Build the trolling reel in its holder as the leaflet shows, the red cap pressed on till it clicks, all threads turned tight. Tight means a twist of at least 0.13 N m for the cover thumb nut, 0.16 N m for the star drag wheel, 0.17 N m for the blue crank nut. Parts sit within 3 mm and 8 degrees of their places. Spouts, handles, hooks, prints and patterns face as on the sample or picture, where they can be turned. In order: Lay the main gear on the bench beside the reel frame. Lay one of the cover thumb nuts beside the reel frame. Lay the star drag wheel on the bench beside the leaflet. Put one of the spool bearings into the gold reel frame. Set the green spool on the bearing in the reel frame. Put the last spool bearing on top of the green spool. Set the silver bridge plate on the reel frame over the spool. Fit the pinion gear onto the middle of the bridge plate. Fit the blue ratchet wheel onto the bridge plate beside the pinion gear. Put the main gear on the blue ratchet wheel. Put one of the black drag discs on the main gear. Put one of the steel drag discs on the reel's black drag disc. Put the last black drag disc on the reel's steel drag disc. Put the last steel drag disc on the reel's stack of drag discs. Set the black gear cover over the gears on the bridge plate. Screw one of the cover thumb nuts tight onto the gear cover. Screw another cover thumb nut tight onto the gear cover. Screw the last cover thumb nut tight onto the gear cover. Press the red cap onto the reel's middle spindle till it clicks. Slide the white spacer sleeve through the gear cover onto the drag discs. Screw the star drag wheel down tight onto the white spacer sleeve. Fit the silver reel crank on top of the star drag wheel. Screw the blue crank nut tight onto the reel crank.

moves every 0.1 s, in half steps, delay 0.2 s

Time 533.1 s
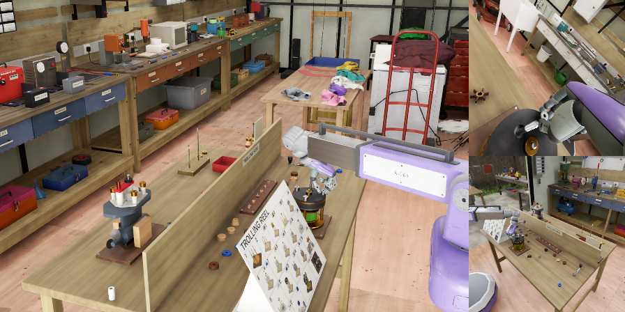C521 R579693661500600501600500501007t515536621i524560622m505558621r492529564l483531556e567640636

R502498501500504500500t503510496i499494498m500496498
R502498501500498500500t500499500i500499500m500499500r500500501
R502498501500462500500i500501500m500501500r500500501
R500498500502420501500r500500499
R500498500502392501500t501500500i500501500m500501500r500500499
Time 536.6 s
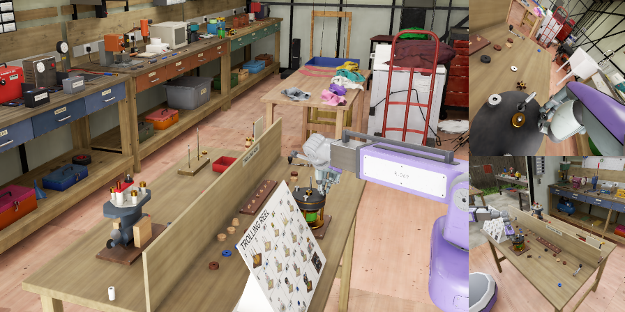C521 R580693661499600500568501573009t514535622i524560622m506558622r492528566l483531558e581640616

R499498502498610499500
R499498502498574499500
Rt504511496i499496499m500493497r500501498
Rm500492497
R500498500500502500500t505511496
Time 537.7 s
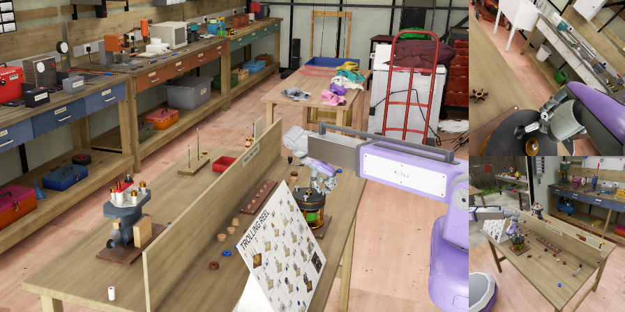C521 R580692661500600500600500500009t514536622i524560622m506559623r492529564l483531557e567640637

R501500498500402500500t500499500i500501500m500501500r500501500l499500500
R501498498502386501500t500499500i500502500
R500498500502386501500t500496499i500504500m500503499l501500500
R501498498502386501500i500503500
R501500498502386501500i500501500
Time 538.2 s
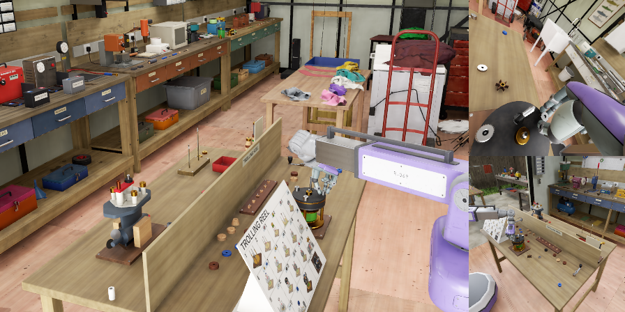C521 R580692661500600499586501552014t514533622i524562623m507562623r493529564l482531556e573640624

R501500498502386501500t500499500i500499500r500500503l500500503
R503498499502386501500i500499500r499500503l500500504
R503498499501386503500i500501500r499501510l500500509
R503498499501386503500i500501500l500499508
R502498501501386503500t501500500l500501508
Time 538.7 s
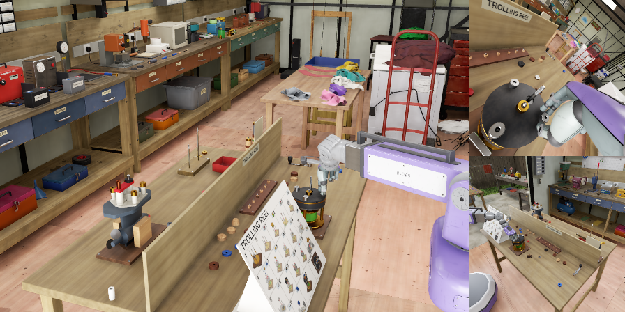C521 R579693661501600499505501600019t514530621i524564623m507565622r492529567l483531559e594639612

R502498501501386503500r500501503l500501505
R501498503498386503500r500501503l500502504
R501498503498384503500t500502500i500498500m499497500l500501503
R500498500498384503500t500504500i500497500m499496500
R496498495498404503500i500497500m501497501
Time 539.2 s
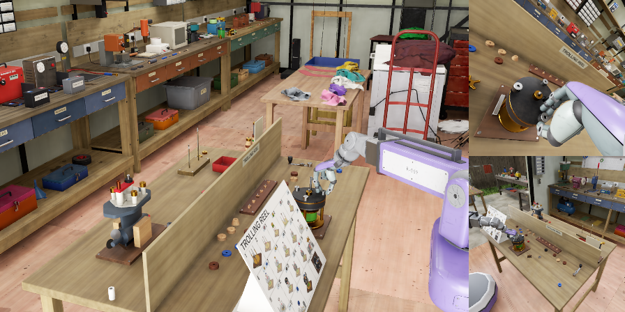C521 R580693661502600500420501561020t515530621i524565623m507565622r492531577l482532568e612639623

R493498496497442501500t500503500i500501500m501500501
R497498498498500499500t500501500m501502500
R498498499498560499500t501507498i499497500m500498499r500500498
R499498497497600501500t502514495i499492498m499495497r500499496l501499497
R499500497499614502500t503520492i498489497m499491496l501499496
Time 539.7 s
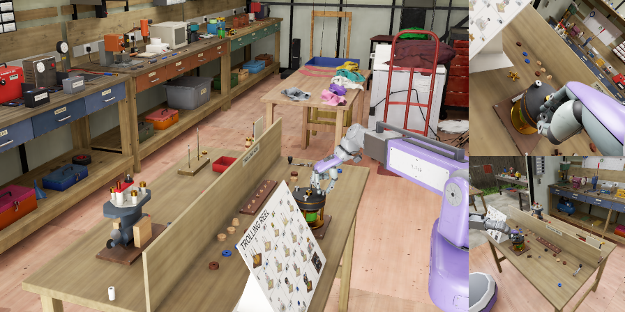C521 R580692661500600501400500502014t515532622i524563623m506559623r492531578l482532570e615640639

R501500503500618500500t503520492i499491498m498489495r500499496l502499496
R499500502500618500500t503519492m499485493r500499496l502499496
R497498501501618498500m499487494r500499496l501500496
R499498502503616499500t506518492r500499496l501499496
R499498502501616498500t507516494i498497499m499489495r500499496l501500497
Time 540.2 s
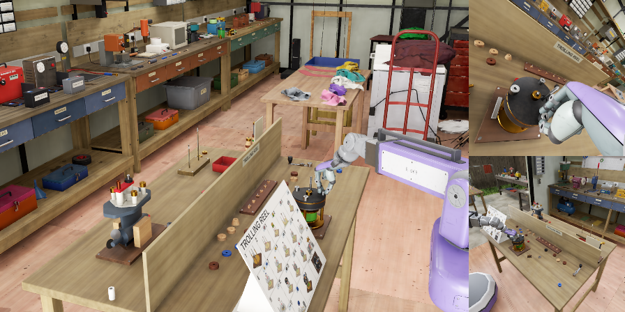C521 R580693660500600499443501582008t512536621i524557622m506560623r492530574l484531565e609639618

R501498503501616498500t508514495i499499500m500491496r500499496l500500497
R501498503501618498500t509507498i499502500m500494497r500499496
R503498502501618498500i500503500m500493497r500499496l500500498
R504498500501618498500m499491496r500500496l500500498
R503498499500616500500t504510496i499497499m499488495l500501498
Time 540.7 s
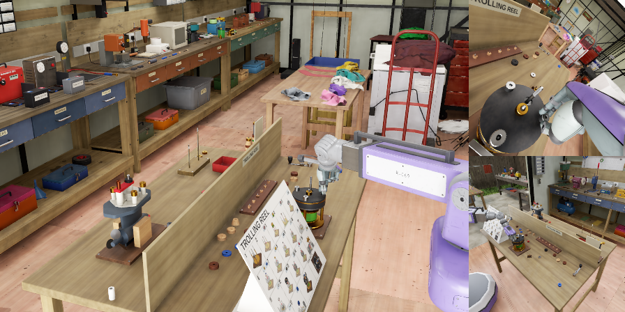C521 R579692661499600499536501593008t511536621i523556621m506562623r492529569l483530559e587639613

R500500500498616499500t504515494i498493498r500500497
R499500502498616499500t504517493i498491497m500489495r500500497
R499500502498594499500t503519492i498491497m500490495
R500500500498552499500t505519492m500489495
Ri499493498m499487494
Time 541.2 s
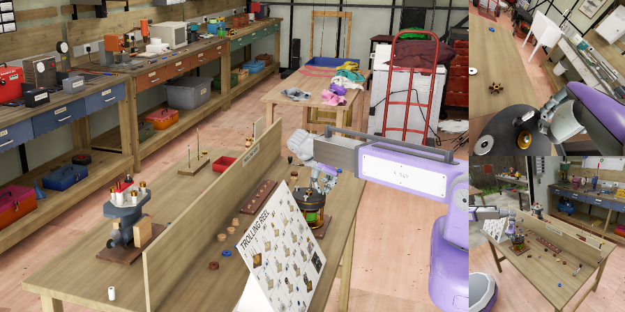C521 R580692661500600501598500522008t514535621i523559622m506558622r492528565l483531556e569640631

Rt509518492
hold
Rt507514495i499495499m500490496
R501498498499502502500t502505499i499498500m500497499r500500499
R501500498499496502500t500499500i499500500m500501500r500500501
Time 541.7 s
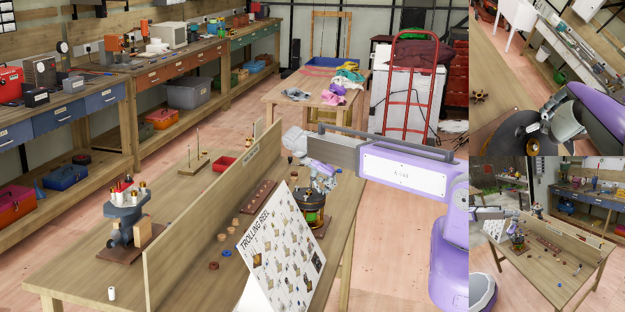C521 R580692661501600501600499500007t512536620i524558622m505560622r492528564l483531556e566640637

R501500498499460502500t500499500i500501500r499500500
R499500497499418502500t500499500m500501500r500500499
R500498496500392500500t500499500i500502500r500500499
R501498498502384501500t500499500i500505501m500502500
R501500498502382501500t500499499i500504500
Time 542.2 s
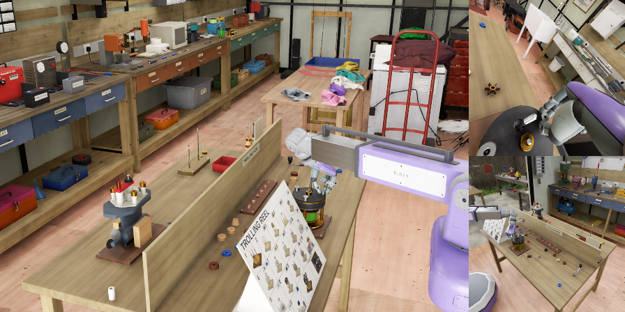C521 R579692661500600499594501533012t511534621i524560622m505562622r492528564l483531556e569640631

R501500498502384501500i500502499
R501498498502384501500i500497499
R503498499502384501500t501498501i500498500r500500503l500500502
R503498499502384501500i500498500
R503498499501384503500l500500502
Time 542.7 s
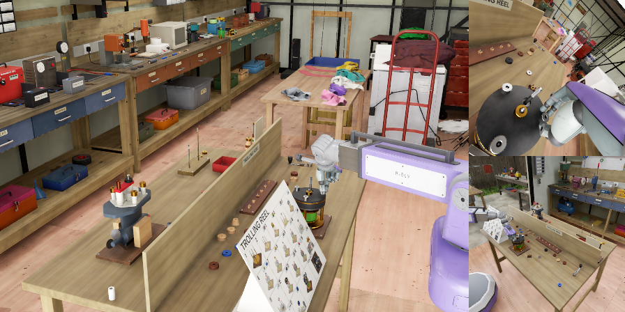C521 R579693661500600498525501597015t511533620i524562622m505563622r492528564l483531556e587639614

R502496501502384504500t502499500i500501500m501501500r499502505l500499506
R502496501502382504500t502499500i500503500r499502508l500500509
R502496501502384504500t502499501i500503501
R501496503501384503500t502501501m500499501r499502507l499502508
R501496503501382503500t501504500i500498500m500496500
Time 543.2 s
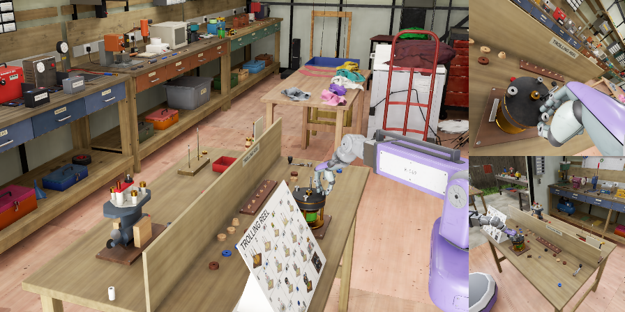C521 R580693661501600499434502575018t514530621i524563622m506564622r492530573l483531564e608639618

R499496502499388502500t501505500i500495499m500496500r500501502
R495498497499424502500t500505500i500495499m501499501
R497498498499470502500t500502500i500501500m501501500
R499500497499532502500t501509497i499499500m500496499r500499498l501500499
R498500499500580500500t502518492i498494498m499492496r500499496l501499496
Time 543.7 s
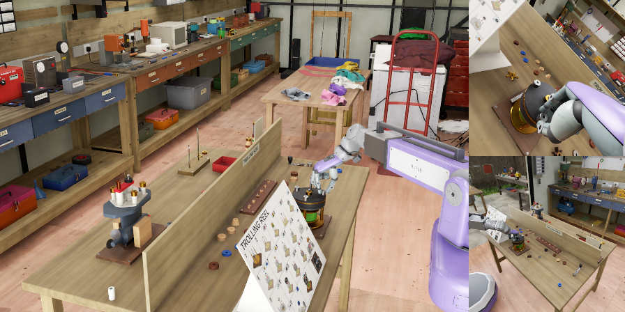C521 R580692661501600500400501506012t515532622i524561622m506559623r491532578l482532570e615639639

R499500497500610500500t503522490i498491497m499490495l502499496
R498498499500616500500t505523490i499491498m499489495r500499496l502499496
R498498499500618500500t506521491r500499496l502500496
R498496499503616499500m500489495r500499496l501500496
R498498499503616499500t511519492i498495498r500499496l501499496
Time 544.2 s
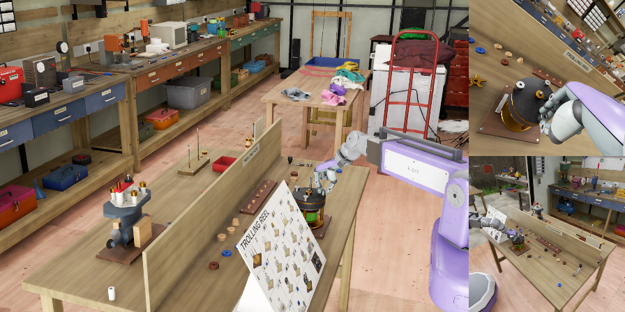C521 R580693661500600498428501569007t510536621i524558622m506559622r491530574l483531565e613640624

R498498499503618499500t513514494i498497499m499490495r500499496l500499496
R498496499503618499500t514510496i499498499m499492496r500499496l500500496
R496496500501618498500t515507498i499498499m499494497r500499496
R497496501501616498500t515506499r500499496
R493496500501618498500t509506498i499497499m500498499r500500496l500500499
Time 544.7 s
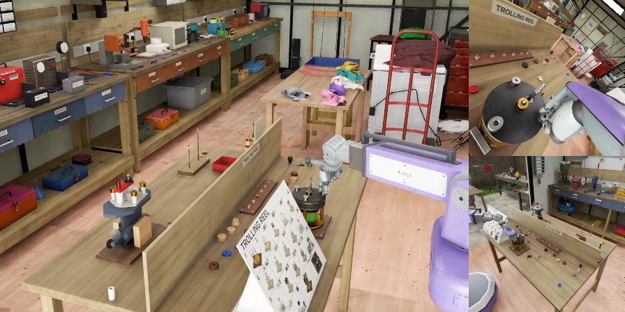C521 R580693661499600499507501600005t506539619i524559622m506558622r492529569l483530559e595640612

R494496503502618497500t505513495i499494499m500497499
R494498503501616498500t506518492i498491498m500494497r500500497
R494498503499616497500t508518492m499491496r500500497
R495496504498610499500t510515494
R497496505498574499500t511513495i498491497m499491497r500501498
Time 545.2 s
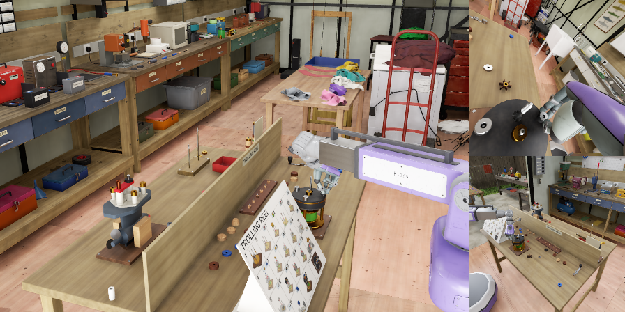C521 R580693660499600501591501541003t506540619i524560622m506557621r492528565l483531557e573640623

Rt512510497i499493498m500492497
R497496501498508499500t513508499i499495499m500493498
Rt513507499i499496499m500492497
Rt512506499
Rt511503500i498496499m500494498
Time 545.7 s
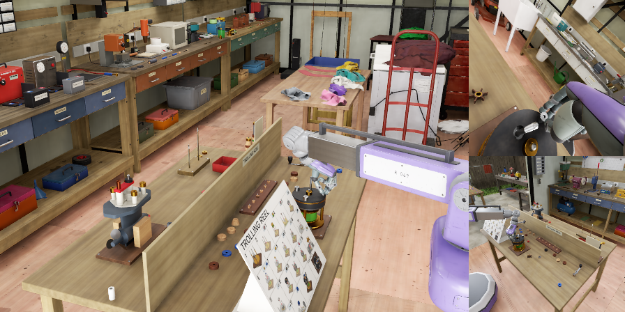C521 R580693661500600500600500500001t505542619i524560622m506558623r492529564l483531557e567640637

R498498503t506502500i499498500m500497499r500500499
R498498503502504501500t500501500i501500500m499500500r500499500
R498498503502480501500t500500499i501500500m500501500r499500500
R498500503502436501500i500501500r500501500
R499500502500398500500t501499499m500501499r500501500
R500498500500380500500t501499500i499502500
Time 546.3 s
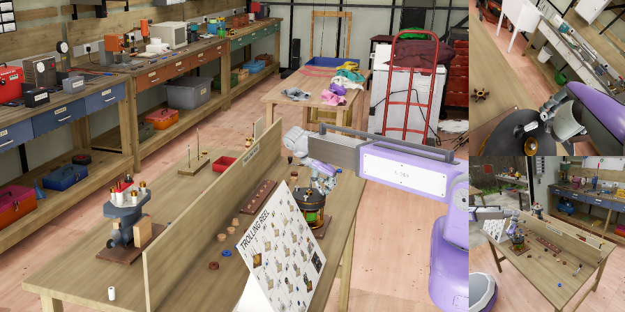C521 R580692661500600500600500508004t504540619i525561623m506559623r492529565l483531557e567640636

R499498502500378500500t502495500i500505500m500505499
R500498500502378501500t507492502i500506500m500506499r500500505l500500502
R500500500502380501500t510491502i500503500r499501507l500501509
R503498499501380503500t512492502i499500500r499501505l500500507
R503498499501382503500t506497501m500500501r499501504l500501506
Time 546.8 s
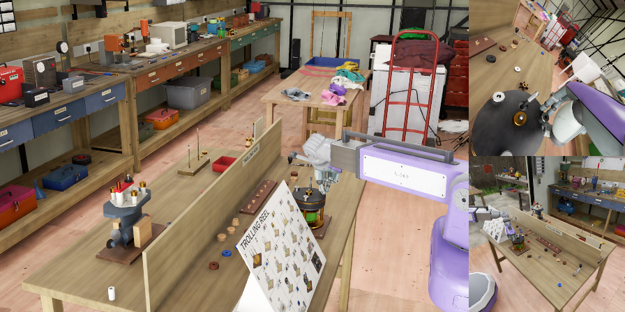C521 R579692661500600499547501588018t508533620i524566623m506565622r492529567l483531558e581639616

R503498499501384503500t501501501m500499501r500501503
R503498499501386503500t499504501i500498500r500501506l500502507
R502498501501388503500t499505500i500496500m500496500
R502496501500402504500t500505500i500495500m500495500
R501496503500438504500t500505500i500495500m500495500l500500502
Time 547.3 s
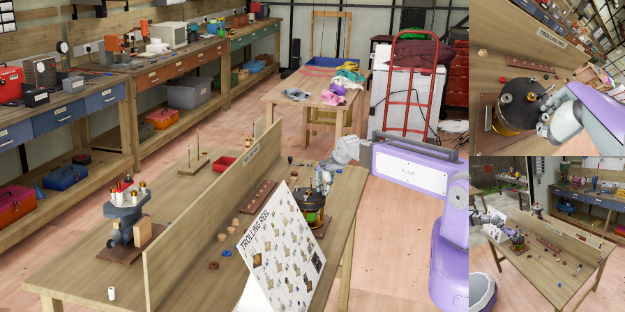C521 R580693661502600499460502592021t515530622i523565623m506566623r492531575l482532566e604639615

Rt500500499i500496499m500495500
R500500500499494502500t500506498i500499500m500498499r500500499l500499500
R498500499499514502500t501514494i499496499m500495497r500499496l501499497
R500500500498554499500t502522491i498492498m500492495
R498498499498592499500t503526489i498489497m499490495r500499496l502499496
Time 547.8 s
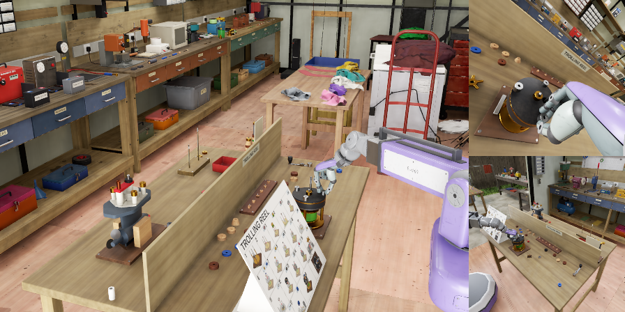C521 R580692661500600500423500564012t515533622i524560622m506559623r492531578l482532570e612639623

R498498499500612500500t504524489r500499496l502500496
R498498499502616501500t507524490i498489497m499488495r500499496l502500496
R500498500503620499500t510522491i498491497m500488495r500499496l501499496
R499498502501622498500t511519493i498492498m500490496r500499496l501499496
R501498503501624498500t510516494i499495499m500491497r500499496l500499496
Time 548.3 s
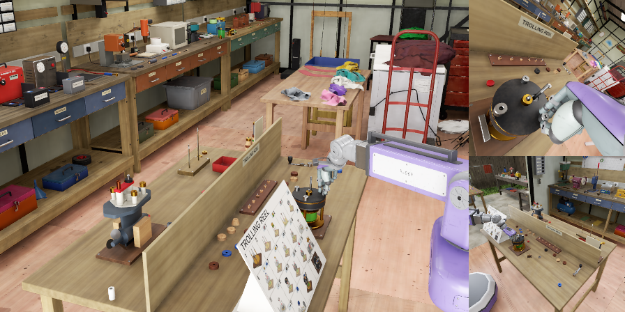C521 R580693661499600499492501600007t510536621i523557622m505560622r492530573l484531563e601639613

R502498501501622498500t511513495i499498499m500492496r500499496
R504498500501622498500t513511496i500501500m500492497r500499496
R505498499498622499500t508507498i500504501m500492497r500499496l500501499
R506498497498624499500t501503499i500506501r500500496
R505498496498612499500t498502500i500502501m499490496l500501499
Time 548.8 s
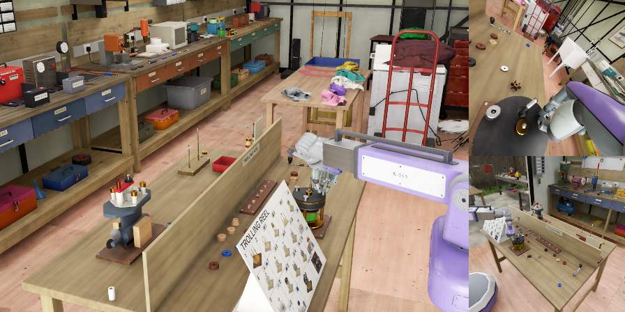C521 R579693662499600501581500558004t519539620i523553621m506564624r492528568l483530559e576640620

R502498497498572499500t498503499m499491496
Rt498509497i499495499m499490496r500501498l501500501
Rt500516494i498491498m500488495
Rt500516494m500489495l501500501
hold
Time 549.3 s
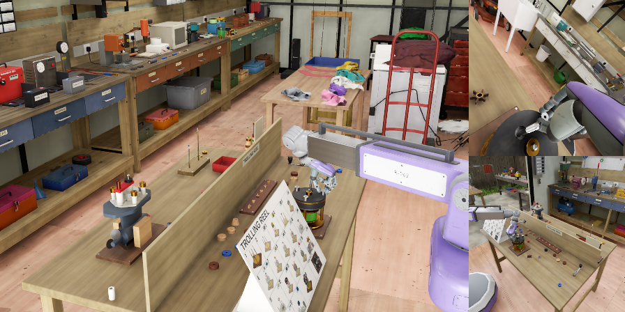C521 R580692661500600501600500499009t518536622i524559622m505560623r492529565l483531557e567640637

Rt499507497i499497499m500495498
Rt500499500i500501500m499500500r500499500
Rm500501500r500499500
Rt500499500i500501500m500501500r500500499
Rt500499500i500501500m500501500r500500499
Rt500498500i500502501m500501500
Rt499495500i500506501m500505500r500500501l500500501
Rt498495500i499508500r499500503l499500505
Rt498496500i499507500r499502506
Rt498498500i500502500m501501500r499502506l499501509
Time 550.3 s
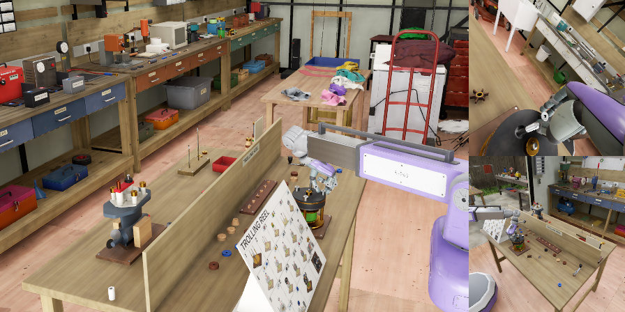C521 R579692661500600500600500499015t518532622i524562623m506563623r493528566l483531558e566640637

Rr500501505l500501506
Rt499500500i501498500r500501503
Rr500501503l500501502
Rt499500500r499501503l500501502
Rl500501502
Rr500500502l500501502
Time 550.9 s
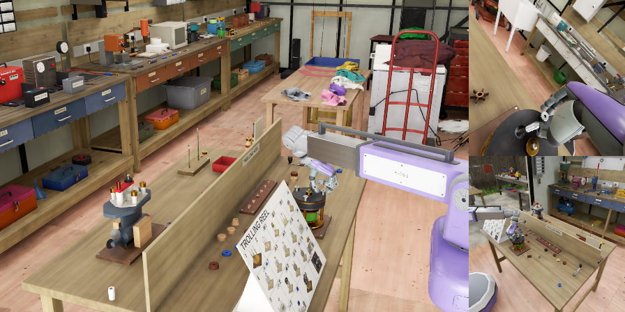C521 R579692661500600500600500500023t516529622i524566623m507567623r492531576l482532567e566640637

Rl500501502
hold
Rl500500502
R501492498
R501474498500498500500
R497456498500492500500t500498500i500502500m500502500
R488450497500480500500t500495500i500505500m500504500
R479456497500468500500
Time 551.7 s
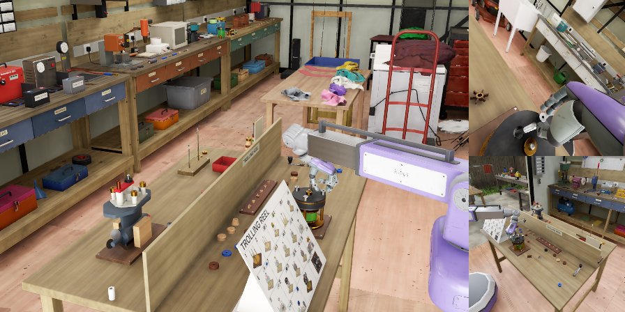C521 R579691661500600500600500500023t515529622i524566623m507567623r492531578l482532570e567638637

R474460496500462500500
R473466495500460500500
R472468497500460500500
R467472497500460500500
R464476497500460500500
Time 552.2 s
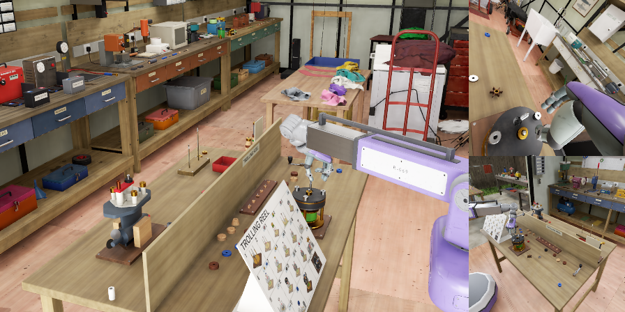C521 R574679660500600500596500529032t515524622i524571623m507571623r492531578l482532570e564629630

R461482495502460501500
R454490496502460501500
R448500497502462501500
R438512498500462500500
R431522499500462500500
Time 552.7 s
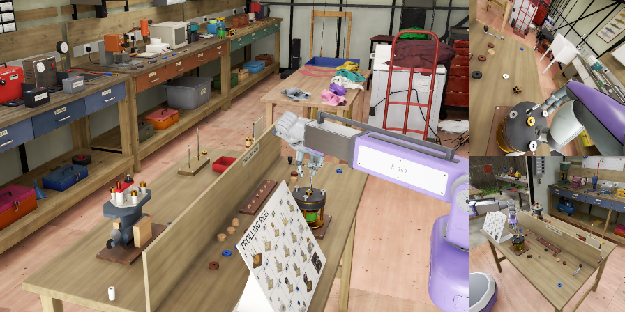C521 R565675660500600500582500557032t515524622i524571623m507571623r492531578l482532570e561625622

R428526504499460502500
R428526511501460503500
R439524520501460503500
R450524526502462501500
R468534523500462500500
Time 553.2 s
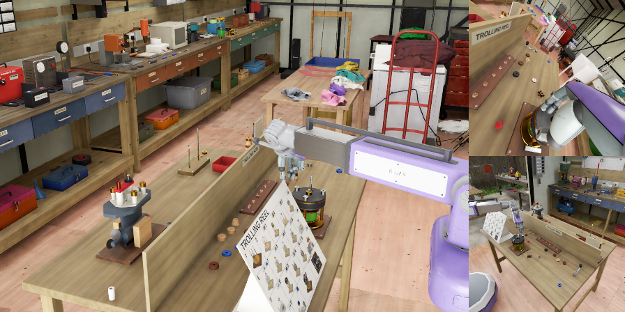C521 R546681661500600500557500582032t515524622i524571623m507571623r492531578l482532570e552629619

R479548516499460502500
R489558510499460502500
R493562508501460503500
R494564506501462503500
R497566505502460501500
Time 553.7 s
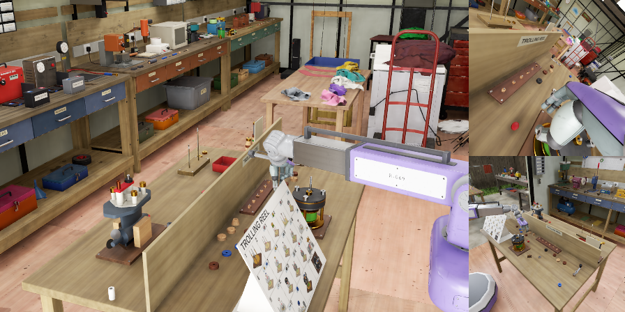C521 R539692666501600499526501597032t515524622i524571623m507571623r492531578l482532570e552638620

R495566504502460501500
R498566503500462500500
R499560502499466502500
R499548502499474502500
R500526500501484503500
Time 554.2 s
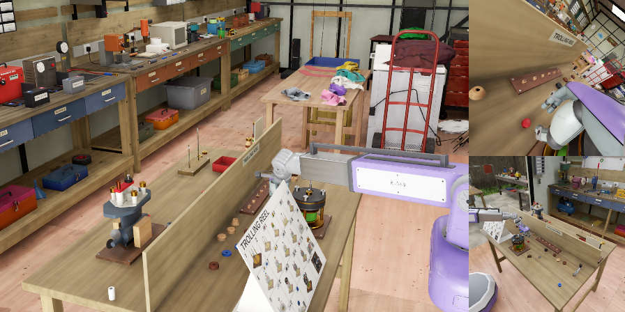C521 R537708667501600500493500600032t515524622i524571623m507571623r492531578l482532570e559652621

hold
R503500499500500500500
hold
hold
R501500498
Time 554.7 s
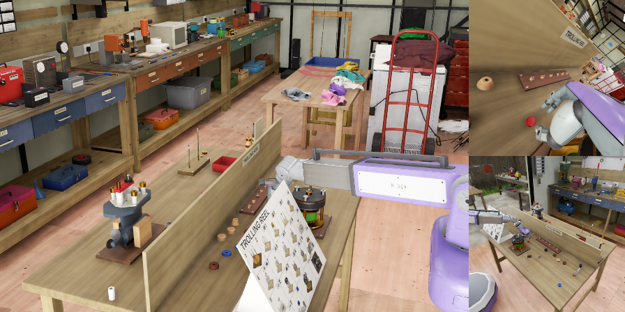C521 R537713667500600500483500599032t515524622i524571623m507571623r492531578l482532570e562657622

R499514497
R497530498
R496540500
R496538500
R497534498
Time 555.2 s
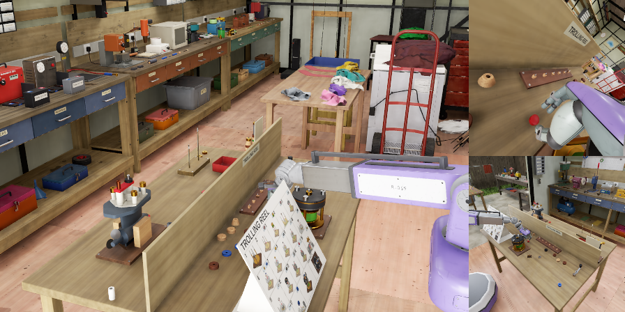C521 R537716667500600500483500599032t515524622i524571623m507571623r492531578l482532570e561660622

R499528497
R501516498
hold
hold
Rt500502501i500496500m500498500
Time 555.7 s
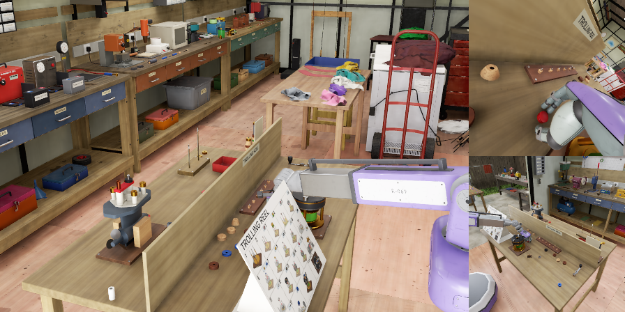C521 R536724667500600500483500599032t515524622i524571623m507571623r492531578l482532570e560667622

Rt500505501i500493500m500494500
Rt500509500i500493500m500491500
Rt500506500i500492499m500494500
R500500500t500506500i500494499m500494500
Rt500501500i500499500m500499500
Rt501509497i499497499m499496498r500500498l501500499
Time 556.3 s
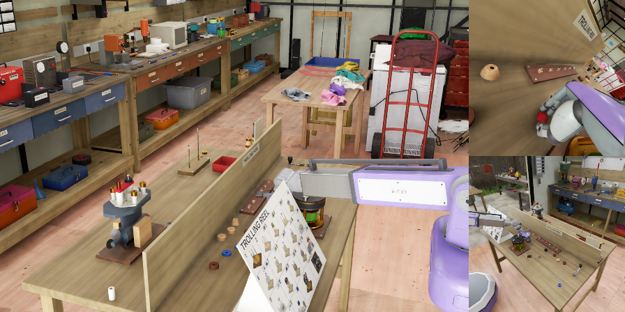C521 R536724667500600500483500599018t515530622i524564623m507563623r492531578l482532570e561667622

Rt502517493i498493498m499492496r500499496l501499496
Rt503522491i498489497m499489495l502499496
Rt502519492r500499496l502499496
Rt502519492i498488497r500499496l502500496
Rr500499496l501499496
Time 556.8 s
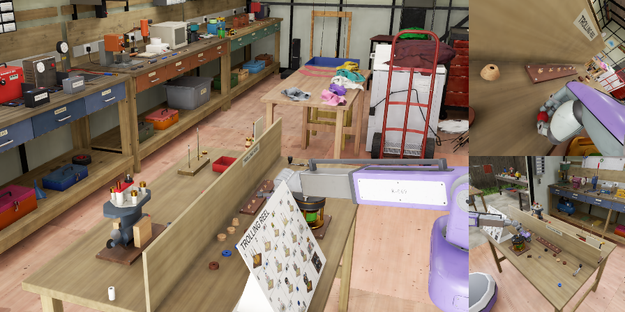C521 R536724667500600500483500599014t515533621i524563623m506562623r492530575l482532567e560667622

Rr500499496l501499496
Rr500499496l501499496
R501488498
R501468498r500499496l500500497
R502440497
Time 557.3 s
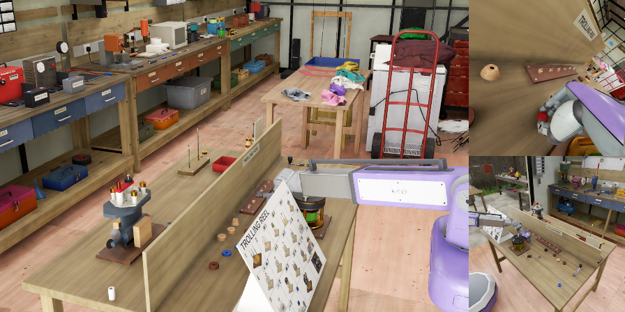C521 R536724667500600500483500599013t515534621i524562623m506561623r492529570l484530561e560667622

R506418494500498500500t501518493r500500496
R511404490500496500500
R516396489500496500500r500500497l500501499
R523396488500494500500
R536398486500490500500
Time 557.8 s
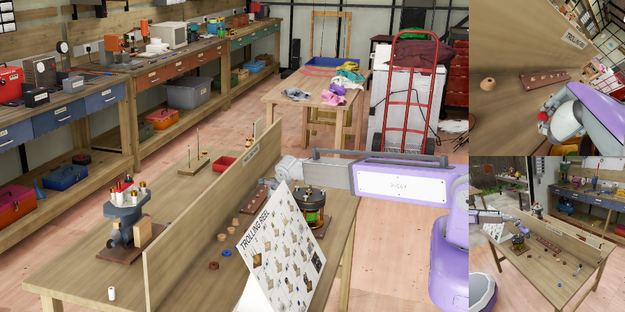C521 R537710666500600500482500598013t515533621i524562623m506561623r492528566l483530558e562654621

R558420485500484500500r500501498
R582452483500476500500
R597478485500472500500
R602484488500470500500
R590486493500472500500
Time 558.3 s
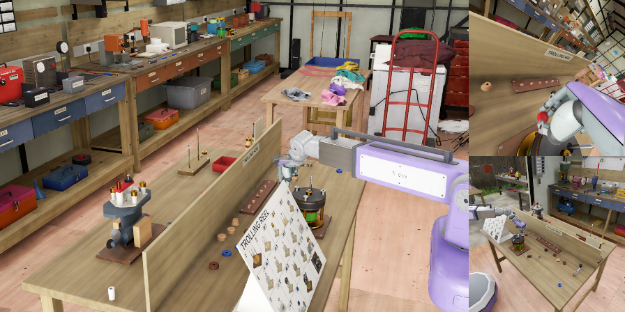C521 R546690663500600500474500597013t515533621i524562623m506561623r492528564l483531556e575637617

R568486499500476500500
R541490501500484500500
R518494501500492500500
hold
hold
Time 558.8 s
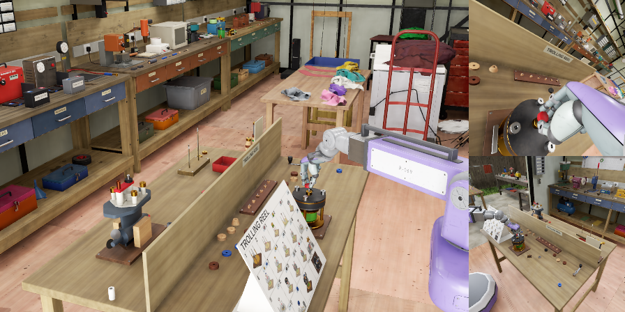C521 R567686661500600500452500588013t515533621i524562623m506561623r492529564l483531556e596634616

hold
R501506498
R501514498498500499500
R500518500
R500514500
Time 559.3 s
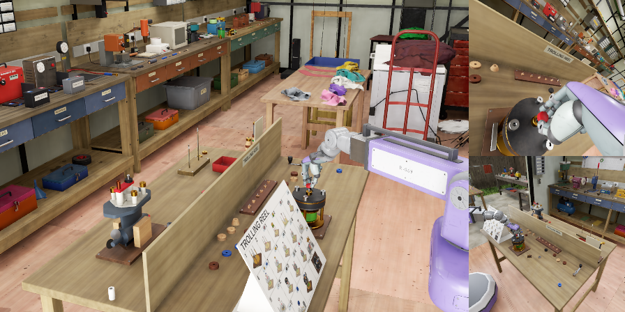C521 R567687661500600500451500587013t515533621i524562623m506562623r492529564l483531556e597634617

hold
hold
hold
R502502501
R502506501
hold
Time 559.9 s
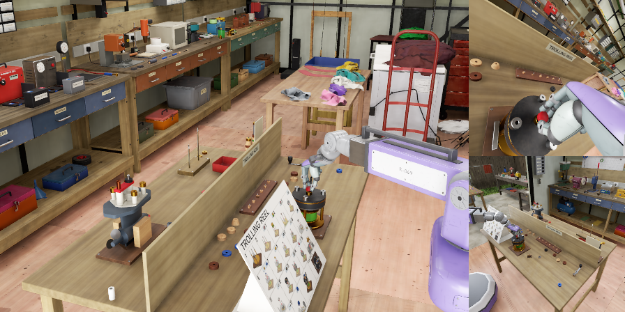C521 R567689661500600499451501587013t515533621i524562623m506562623r492529564l483531556e596637617

hold
R501500498
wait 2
Rt501509497i499494499m500495498
Rt501500500i500501500m500499500r500499500
Rt500499500m500501500r500499500
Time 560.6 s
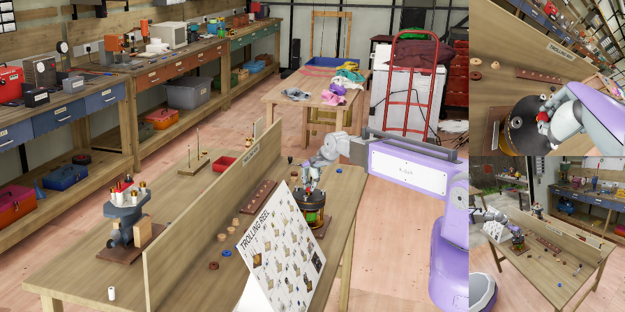C521 R567690661500600499451501587013t514533621i524562623m506561623r492529564l483531556e597637617

Ri500501500r500500499
Rt500500499i500502500m500501500r500501500
Rt500499500i500503500m500501500
Rt500495500i500506500m500506500
Rt500493500i500506500m500509500r499500504l500500502
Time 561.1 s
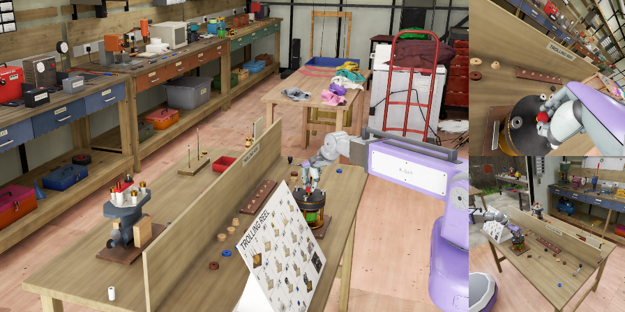C521 R567690661500600499451501587017t515531622i524564623m506563623r493529564l483531557e597637617

Rt500495500i500504500m500509500r499499508l500500505
Rr499502512l499500508
Rm501500500r499503511l500500510
Ri499500500r499504510l500501509
Rm500498500r499503506l500501506
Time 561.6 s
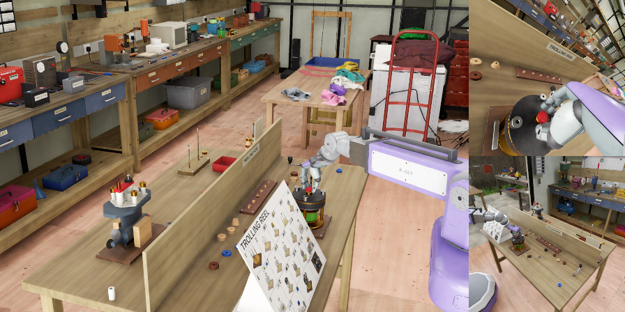C521 R568690661500600499451501587031t515525622i524570623m506573623r492529572l483531561e597637617

hold
hold
R500486500t501503500i500495500m500497500r500499498
R501474498t501504500i500494500m500495500r501499497
R501476498i500493500m500495500
